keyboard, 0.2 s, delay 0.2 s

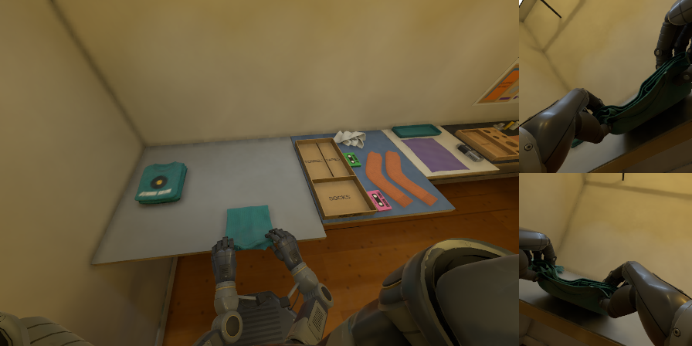R 36 664 241, -58 53 61, -8 -79 61, 7, tips 16 37 123, 21 58 125, 4 58 124, -13 54 122, -27 56 109. L -110 665 221, -14 61 78, 7 79 -61, 4, tips 16 -39 123, 21 -57 125, 4 -58 125, -13 -52 121, -28 -54 110. Base. Camera 740, 0 76 65, 100 0 0

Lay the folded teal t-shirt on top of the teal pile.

R> a2 r23 w9 k4 l1 x7 L> a2 r23 w10 k4 l1 x4
